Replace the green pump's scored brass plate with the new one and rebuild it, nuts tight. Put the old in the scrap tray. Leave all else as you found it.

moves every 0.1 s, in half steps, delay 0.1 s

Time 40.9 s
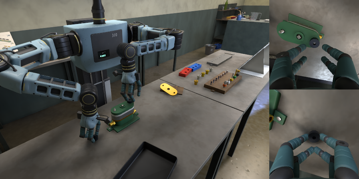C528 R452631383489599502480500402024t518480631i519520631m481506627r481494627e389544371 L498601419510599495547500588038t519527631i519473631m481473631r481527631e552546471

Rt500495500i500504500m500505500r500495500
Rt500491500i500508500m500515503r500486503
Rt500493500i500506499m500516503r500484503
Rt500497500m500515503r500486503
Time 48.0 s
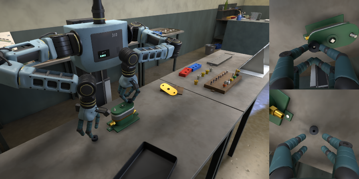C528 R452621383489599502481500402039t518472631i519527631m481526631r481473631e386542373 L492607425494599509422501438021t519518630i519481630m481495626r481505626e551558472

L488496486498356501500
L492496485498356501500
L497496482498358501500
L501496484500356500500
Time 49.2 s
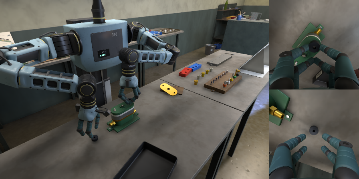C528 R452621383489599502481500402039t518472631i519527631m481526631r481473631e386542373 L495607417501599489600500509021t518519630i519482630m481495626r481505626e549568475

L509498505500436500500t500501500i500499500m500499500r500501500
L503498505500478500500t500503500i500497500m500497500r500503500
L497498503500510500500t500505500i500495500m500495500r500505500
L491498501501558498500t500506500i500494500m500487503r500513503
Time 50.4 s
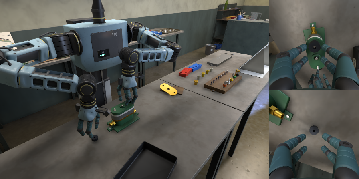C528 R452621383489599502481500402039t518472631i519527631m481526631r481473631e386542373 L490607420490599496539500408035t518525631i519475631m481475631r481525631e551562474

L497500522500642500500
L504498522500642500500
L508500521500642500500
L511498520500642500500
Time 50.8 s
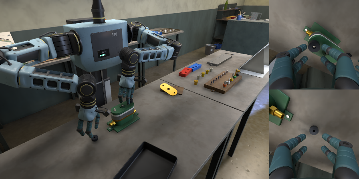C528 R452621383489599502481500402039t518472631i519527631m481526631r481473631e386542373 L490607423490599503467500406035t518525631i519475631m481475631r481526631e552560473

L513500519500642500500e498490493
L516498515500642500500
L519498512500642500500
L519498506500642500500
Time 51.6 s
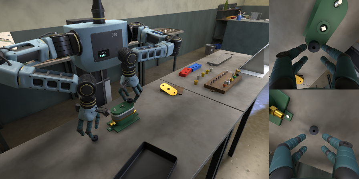C528 R452621383489599502481500402039t518472631i519527631m481526631r481473631e386542373 L497607425506599509416500554035t518525631i519475631m481475631r481525631e551553471

L512498487500642500500
L508500486500642500500
L505498483500642500500
L501498482500642500500
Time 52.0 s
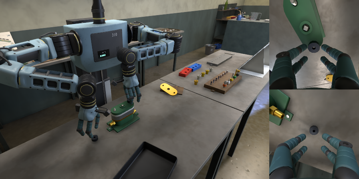C528 R452621383489599502481500402039t518472631i519527631m481526631r481473631e386542373 L499607422511599501485500599035t518525631i519475631m481475631r481525631e552549471

L499498483500634500500t500495500i500505500m500506500r500494500
L497498489500600500500i500510500
L497500495498560499500t500495500m500506500r500494500
L498500499498526499500t500495500i500505500m500506500r500494500
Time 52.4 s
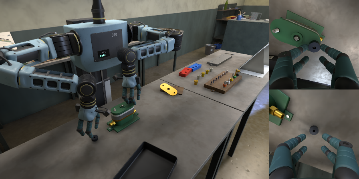C528 R452621383489599502481500402039t518472631i519527631m481526631r481473631e386542373 L498607419510599495547500588025t518521631i519480631m481480631r481520631e552547471

Lt500494498i500507497m500508497r500492497
Lt500483493i500525489m500525489r500476489
Lt500473486i500539476m500536477r500464477
Lt500470484i500543471m500535475r500465475
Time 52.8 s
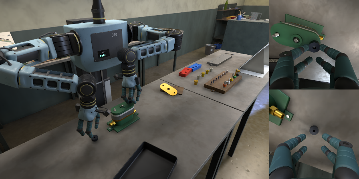C528 R452621383489599502481500402039t518472631i519527631m481526631r481473631e386542373 L498607419510599494551500586022t518519630i519481631m481495626r481506626e552547471

L501498504500492500500i500543472m500527480r500473481
L501498509500452500500t500473487i500540475m500525483r500475483
L504500516500406500500t500474488i500539477m500523485r500477485
L502500521500374500500t500475489i500538478m500522486r500478486
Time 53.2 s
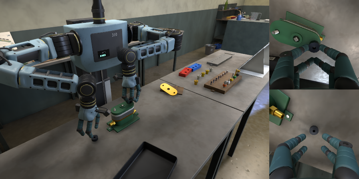C528 R452621383489599502481500402039t518472631i519527631m481526631r481473631e386542373 L499607420511599496529501596021t518518630i519481631m481495626r481505626e552547471

L499500523499360502500t500476489i500537479e496522499
L495500524499358502500m500521486r500479487e494526498
L491500522499356502500t501477490i500536480m500521487
L488500519500356500500m500520487
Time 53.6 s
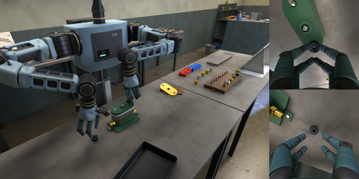C528 R452621383489599502481500402039t518472631i519527631m481526631r481473631e386542373 L498607424509599505449501586021t518518630i519481631m481495626r481505626e551551471

L485500516500356500500
L481500513500358500500t500477490r500480488
L481500509500358500500
L480500504499358502500
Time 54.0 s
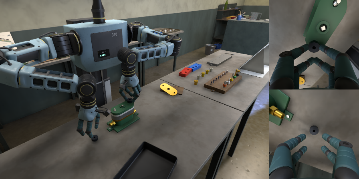C528 R452621383489599502481500402039t518472631i519527631m481526631r481473631e386542373 L495607426503599510402501518021t519518630i519481631m481495626r481505626e551554471

L479500500499356502500
L480500496499356502500
L481500492499356502500
L485500489499356502500
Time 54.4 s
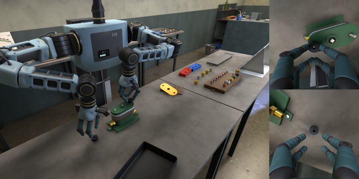C528 R452621383489599502481500402039t518472631i519527631m481526631r481473631e386542373 L492607425493599508422500437021t519518630i519481631m481495626r481505626e551558472

L488500486499358502500
L492500485499358502500e498524508
L496500484499358502500
L501500484500356500500
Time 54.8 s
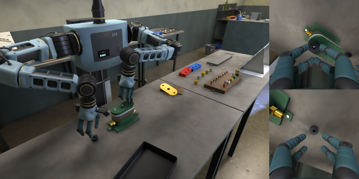C528 R452621383489599502481500402039t518472631i519527631m481526631r481473631e386542373 L490607422489599500496500400021t519519630i519481631m481495626r481505626e551561474

L503500482500356500500
L508500486500356500500
L512500487498356501500
L516500490498356501500
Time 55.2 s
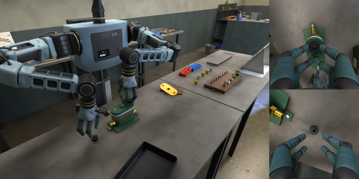C528 R452621383489599502481500402039t518472631i519527631m481526631r481473631e386542373 L492607418493599492573500431021t519519630i519482631m481495626r481505626e551564474

L516500495498356499500
L520500498500356500500
L518500501500364500500t500483493i500527487m500515491r500485491
L515500505500396500500t500494498i500510497m500505497r500495497
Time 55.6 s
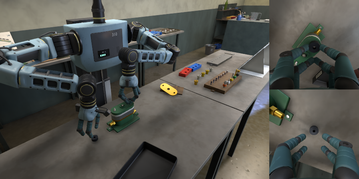C528 R452621383489599502481500402039t518472631i519527631m481526631r481473631e386542373 L495606417501599489600500509021t518519630i519482631m481495626r481505626e549567474

L509500505498436499500t500501500i500499500m500499500r500501500
L503500503498478499500t500503500i500497500m500497500r500503500
L499500502500510500500t500504500i500495500m500495500r500505500
L491500501500558500500t500507500i500493500m500487502r500513502
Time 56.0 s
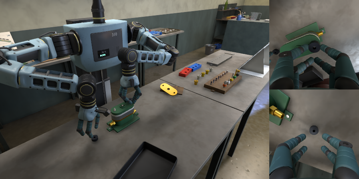C528 R452621383489599502481500402039t518472631i519527631m481526631r481473631e386542373 L496607417504599489594500533028t518522631i519479631m481492627r481508627e549568474

L485500502500600500500i500495500m500485503r500514503
L480500504500628500500t500502500i500498500m500487503r500513503
L481500507500638500500m500491502r500509502
L482498511500642500500m500495502r500505502
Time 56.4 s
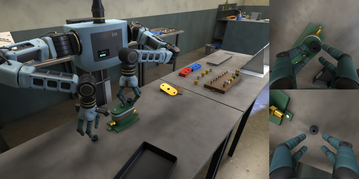C528 R452621383489599502481500402039t518472631i519527631m481526631r481473631e386542373 L493607418497599490595500468037t518527631i519474631m481478630r481522630e550565474

L485498514500642500500r500503501
L488498519500642500500m500498501
L490498520498642499500
L496500522500642500500e501490496
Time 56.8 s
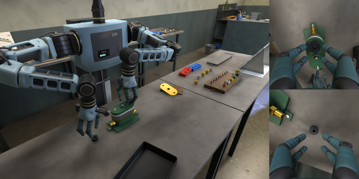C528 R452621383489599502481500402039t518472631i519527631m481526631r481473631e386542373 L490607420490599496539500408036t518526631i519474631m481475631r481525631e551562474

L497500522500642500500
L504500522500642500500
L506498523500642500500
L511498520500642500500
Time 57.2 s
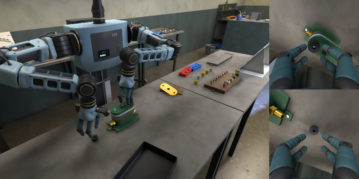C528 R452621383489599502481500402039t518472631i519527631m481526631r481473631e386542373 L491607424490599504457500410036t518526631i519474631m481475631r481525631e551559473

L513498519500642500500
L517500513500642500500
L520500510500642500500
L521500506500642500500
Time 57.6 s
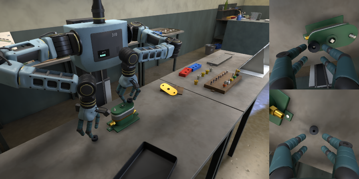C528 R452621383489599502481500402039t518472631i519527631m481526631r481473631e386542373 L493607426497599510404500473036t518526631i519474631m481475631r481525631e551556472

L520498502500642500500
L520498498501642498500
L518498495501642498500
L516498490500642500500
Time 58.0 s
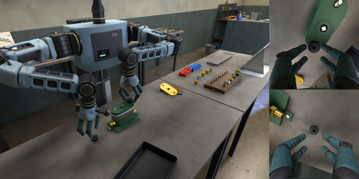C528 R452621383489599502481500402039t518472631i519527631m481526631r481473631e386542373 L497607425506599509416500554036t518526631i519474631m481475631r481525631e551552471

L512500487500640500500
L509500484500640500500
L505498483500642500500
L501498484500642500500
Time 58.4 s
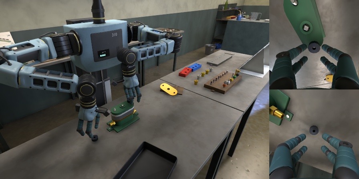C528 R452621383489599502481500402039t518472631i519527631m481526631r481473631e386542373 L499607422511599502484500599036t518526631i519474631m481475631r481525631e552549471

L498498485500636500500t500495500i500506500m500506500r500495500
L497498489500600500500t500497500i500503499m500503499r500497500
L497500495500560500500t500491498i500514496m500515496r500486496
L498500499498526499500t500496500i500505500m500505500r500496500
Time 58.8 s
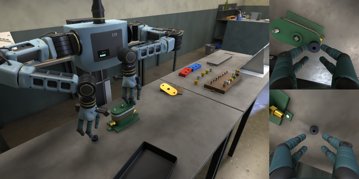C528 R452621383489599502481500402039t518472631i519527631m481526631r481473631e386542373 L499607420509599495547500588027t518522630i519479630m481479630r481521630e552547471

Lt500497501i500498501r500497501
Lt500503501m500501502r500499502
Lt500496499i500508498m500505499r500495499
Lt500487495i500522492m500519492r500482492
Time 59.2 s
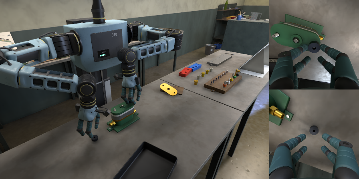C528 R452621383489599502481500402039t518472631i519527631m481526631r481473631e386542373 L498607420510599494551501586027t518521631i519478631m481484631r481516631e552547471

Lt500477490i500534483m500530483r500470483
Lt500477490i500534482m500527483r500473484
L502498507500474500500t500477490i500534482m500521487r500479488
L503498511500430500500r500480488e495516496
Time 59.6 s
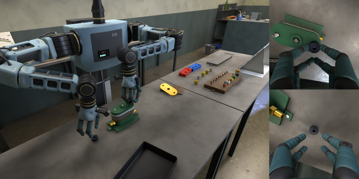C528 R452621383489599502481500402039t518472631i519527631m481526631r481473631e386542373 L499607420510599494548501588021t518519630i519481631m481495626r481505626e552547471

L503498518500388500500m500520488e495518496
L502498521500366500500
L497498522500358500500
L493498523499356502500
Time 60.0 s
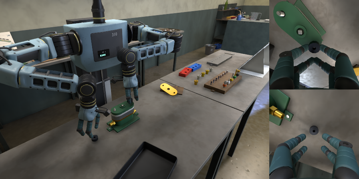C528 R452621383489599502481500402039t518472631i519527631m481526631r481473631e386542373 L499607423511599502479500598021t518519630i519481631m481495627r481505626e551550471

L489498522499356502500
L486498519499356502500
L483498516500356500500
L480498511500358500500
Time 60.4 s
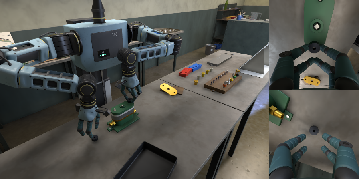C528 R452621383489599502481500402039t518472631i519527631m481526631r481473631e386542373 L497607425505599509412500547021t518519630i519481631m481495627r481505626e551553471

L479498508500358500500
L478498504499358502500
L480498498499356502500
L481498494499356502500
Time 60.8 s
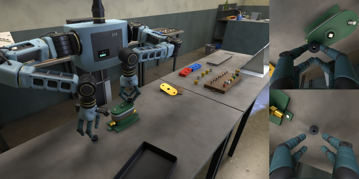C528 R452621383489599502481500402039t518472631i519527631m481526631r481473631e386542373 L493607426496599510406500465021t518519630i519481631m481495627r481505626e551556472

L482498490500356500500e501526509
L485498487500358500500
L490498484500358500500
L493498483498356501500
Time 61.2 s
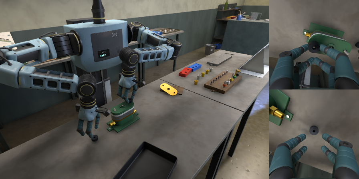C528 R452621383489599502481500402039t518472631i519527631m481526631r481473631e386542373 L491607423490599504465501406021t518519630i519481631m481495627r481505626e551560473

L497498482498356501500
L501498484498356501500
L507498483500358500500
L510498486500358500500
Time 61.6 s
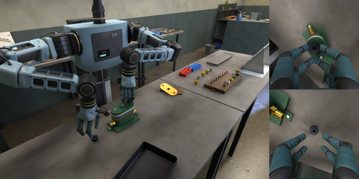C528 R452621383489599502481500402039t518472631i519527631m481526631r481473631e386542373 L491607420490599495547500412021t518519630i519481631m481495627r481505626e551563474

L514498490500356500500
L515498492498356499500
L518498495498356499500
L519498499498356499500e486526498
